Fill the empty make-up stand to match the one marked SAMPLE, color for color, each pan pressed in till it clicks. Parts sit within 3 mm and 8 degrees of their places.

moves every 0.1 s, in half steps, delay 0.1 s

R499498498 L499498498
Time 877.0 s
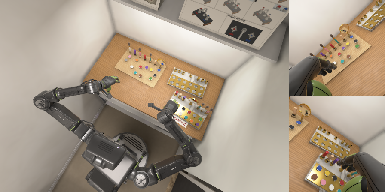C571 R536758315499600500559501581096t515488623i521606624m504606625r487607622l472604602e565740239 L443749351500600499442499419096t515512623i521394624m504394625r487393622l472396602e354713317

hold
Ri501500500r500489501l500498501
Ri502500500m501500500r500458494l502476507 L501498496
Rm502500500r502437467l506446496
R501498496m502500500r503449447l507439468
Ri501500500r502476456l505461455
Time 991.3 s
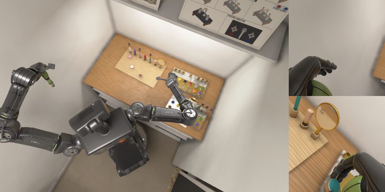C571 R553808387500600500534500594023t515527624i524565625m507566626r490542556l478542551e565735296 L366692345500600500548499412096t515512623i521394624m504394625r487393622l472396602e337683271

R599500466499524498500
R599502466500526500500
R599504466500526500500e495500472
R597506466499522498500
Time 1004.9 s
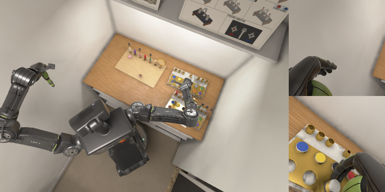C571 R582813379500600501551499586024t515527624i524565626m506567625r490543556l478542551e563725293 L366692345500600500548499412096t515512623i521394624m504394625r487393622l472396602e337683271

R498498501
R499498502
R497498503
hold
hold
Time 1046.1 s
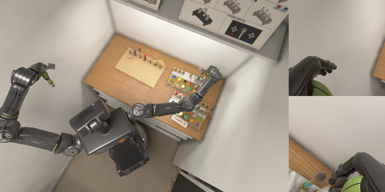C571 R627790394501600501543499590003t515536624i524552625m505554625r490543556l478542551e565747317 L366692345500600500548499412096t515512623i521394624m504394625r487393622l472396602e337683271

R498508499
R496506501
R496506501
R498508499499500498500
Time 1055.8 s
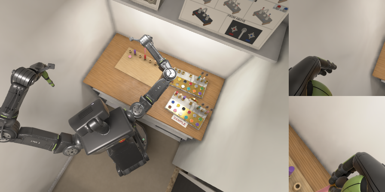C571 R502773453500600501517499599002t516537624i523553625m506555625r491541558l479540553e539737367 L366692345500600499548499412096t515512623i521394624m504394625r487393622l472396602e337683271

R602476463498514501500r499501499
R602480463499514498500
R601480461499512498500
R601478459500512500500t500514495r500501499l500501499
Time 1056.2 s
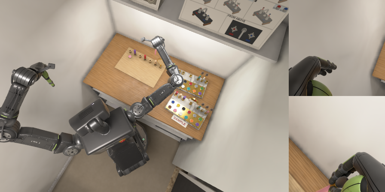C571 R525768446500600500527500596002t516537624i523553625m506555625r490542557l479541551e549738356 L366692345500600499548499412096t515512623i521394624m504394625r487393622l472396602e337683271

R601480459500512500500
R600480457500514500500
R600480457500514500500
R600480455500512500500
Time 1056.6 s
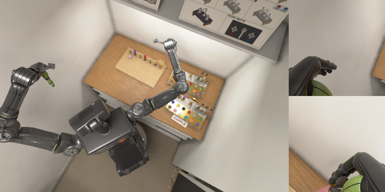C571 R547764437500600500536500593002t516537624i523553625m506555625r490542556l478542551e556739345 L366692345500600499548499412096t515512623i521394624m504394625r487393622l472396602e337683271

R599480453499512498500e519512462 Le501498502
R597480454499514498500
R597480454500514500500
R599480451500512500500
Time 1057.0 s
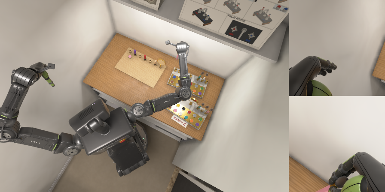C571 R568760427500600500545500589002t516537624i523553625m506555625r490542556l478542551e560741336 L366692345500600499548499412096t515512623i521394624m504394625r487393622l472396602e337683271

R596480450500512500500
R596480448500514500500
R596480448499514498500
R593480446499512498500
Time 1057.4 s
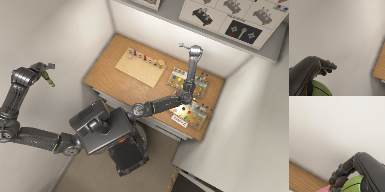C571 R590756416499600500553500585002t516537624i523553625m506555625r490542556l478542551e562742330 L366692345500600499548499412096t515512623i521394624m504394625r487393622l472396602e337683271

R593480446500512500500e500502500
R593480446500514500500
R593482444499514498500
R593486444499512498500
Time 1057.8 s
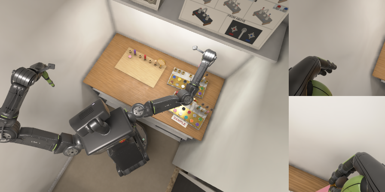C571 R610753405499600500561501579002t516537624i523553625m506555625r490542556l478542551e563742329 L366692345500600500548499412096t515512623i521394624m504394625r487393622l472396602e337683271

R591496445501512498500
R581524447499510498500
R571550454499506498500t499514496r500501500
R550572468
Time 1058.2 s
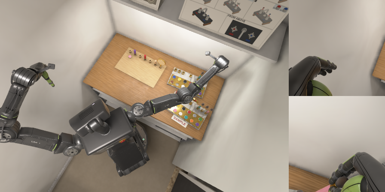C571 R629756393499600500567501574002t515537624i523553625m506555625r490542556l478542551e562739331 L366692345500600500548499412096t515512623i521394624m504394625r487393622l472396602e337683271

R528586480
R510592491
R499592498
R496576501
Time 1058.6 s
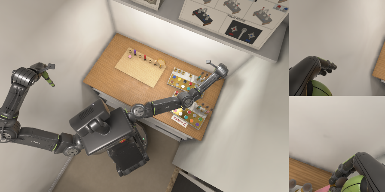C571 R635775389500600500567500574002t515537624i523552625m506555625r490543556l478542551e563745326 L366692345500600500548500412096t515512623i521394624m504394625r487393622l472396602e337683271

R496548501
R496520501
hold
R496498499
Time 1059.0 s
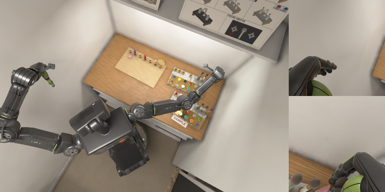C571 R635785389500600500567500574002t515537624i523552625m506555625r490543556l478542551e563751323 L366692345500600500548499412096t515512623i521394624m504394625r487393622l472396602e337683271

hold
hold
R498500499
R498504499
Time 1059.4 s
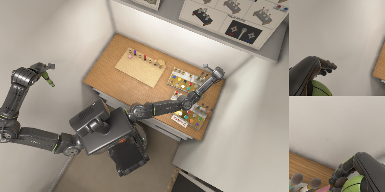C571 R635785389500600500567500574002t515537624i523552625m506555625r490543556l478542551e563751323 L366692345500600500548499412096t515512623i521394624m504394625r487393622l472396602e337683271

R498506499
hold
R498500499
R498500499
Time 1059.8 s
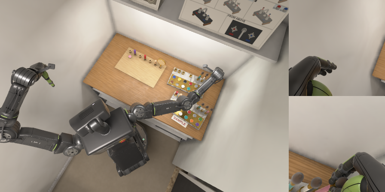C571 R635786389500600500567500574002t515537624i523552625m506555625r490543556l478542551e563752322 L366692345500600500548499412096t515512623i521394624m504394625r487393622l472396602e337683271

R498502499
R498504499
R498504499
R496506499501500498500
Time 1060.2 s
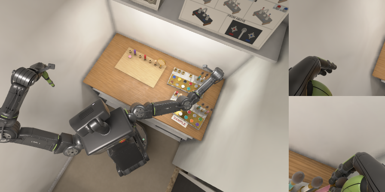C571 R635788389500600500567500574002t515537624i523552625m506555625r490543556l478542551e563752322 L366692345500600500548499412096t515512623i521394624m504394625r487393622l472396602e337683271

R494506500501500496500
R494508500
R494508500499500498500
R493508498499500496500
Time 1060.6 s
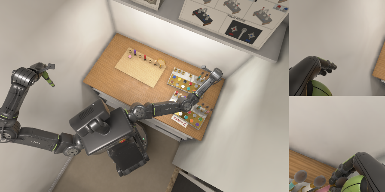C571 R634790389502600500567499574002t515537624i523552625m506555625r490543556l478542551e563754321 L366692345500600500548499412096t515512623i521394624m504394625r487393622l472396602e337683271

R496508499t499514495m500491495
R498508499
R498506499502500499500
R498506499
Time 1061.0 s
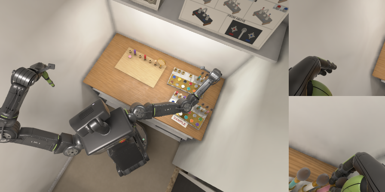C571 R634792389504600500567498574002t515537624i523552625m506556625r490543556l478542551e563756319 L366692345500600500548499412096t515512623i521394624m504394625r487393622l472396602e337683271

R498508499
R498508499e497508505
R498508499e497508505
R498508499e497508505
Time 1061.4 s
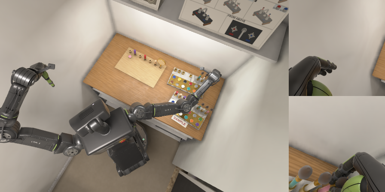C571 R634794389504600501567497574002t515537624i523552625m506556625r490543556l478542551e563757319 L366692345500600500548500412096t515512623i521394624m504394625r487393622l472396602e337683271

R498506499e502502506
Re499502502
hold
hold
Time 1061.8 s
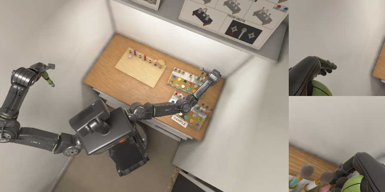C571 R634796389504600501567497574002t515537624i523552625m506556625r490543556l478542551e563759319 L366692345500600500548499412096t515512623i521394624m504394625r487393622l472396602e337683271

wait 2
Rt500510497i499495498m500493497
R498496501t500503499i500499499m500498499
Rt500499500i500501500m500501500
R498494499t500497500i500503500m500503500
Rt500495500i500506500m500505500
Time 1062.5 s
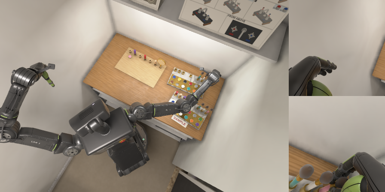C571 R634796389504600500567497574004t515536625i524553625m506557626r490543556l478542551e563758319 L366692345500600500548499412096t515512623i521394624m504394625r487393622l472396602e337683271

R498494499t500484499i501518499m500516499r500500503l500499501
R498494499t500487500i500518500r500499504l501498505
R498492501t500492500i499512500m500509500r500498507l500498504
R498486501i499503500r500499504l500498506
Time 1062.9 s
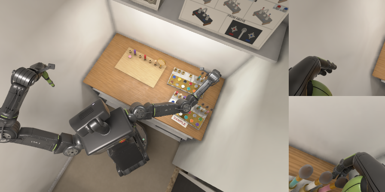C571 R634795389504600501567497574031t515523624i524568625m506570625r490543558l478541552e563758319 L366692345500600500548499412096t515512623i521394624m504394625r487393622l472396602e337683271

R496472499r499500503l500499504
R496444499i500499500r500500502l501499504
R488424503r500500502
R455434518498498501500
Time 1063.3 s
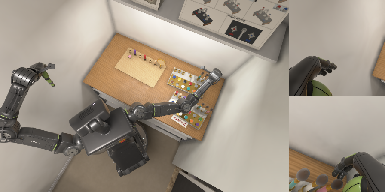C571 R634789389504600501567497574035t515522624i523572625m506572625r490542563l478539558e563756319 L366692345500600500548499412096t515512623i521394624m504394625r487393622l472396602e337683271

R419456532498494501500r500499501
R404472538500492500500r500499501
R401478541501492502500
R402486543499492502500r500499501
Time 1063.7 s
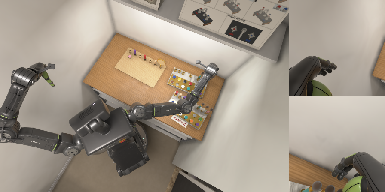C571 R620778396504600500565497576035t515522624i523571625m506572625r490541565l479539559e564755317 L366692345500600500548499412096t515512623i521394624m504394625r487393622l472396602e337683271

R400490543499490502500
R400494543501490502500e497506511
R400498543501490502500e496504518
R400502543501490502500e497500519
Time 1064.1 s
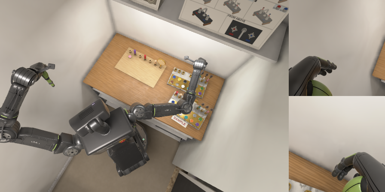C571 R599777405503600500559498580035t515522624i523571625m506572625r490540566l479539559e564756317 L366692345500600499548499412096t515512623i521394624m504394625r487393622l472396602e337683271

R402504543501490502500
R402504543501490502500
R402502543500490500500
R401502541498490501500
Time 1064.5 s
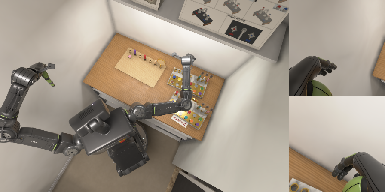C571 R578778415502600501553498585035t515522624i523571625m506572625r490540566l479539559e563755322 L366692345500600499548499412096t515512623i521394624m504394625r487393622l472396602e337683271

R401502541499490502500
R401504541501490502500
R402504543501492502500
R401504541501492502500
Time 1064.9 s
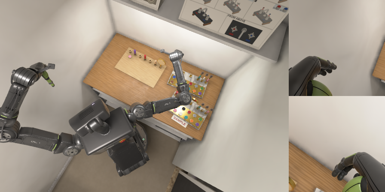C571 R557779425502600500547499588035t515522624i523571625m506572625r490540566l479539559e562749330 L366692345500600499548499412096t515512623i521394624m504394625r487393622l472396602e337683271

R401504541500490500500
R403508540500490500500
R403512540501490502500
R405520540501490502500
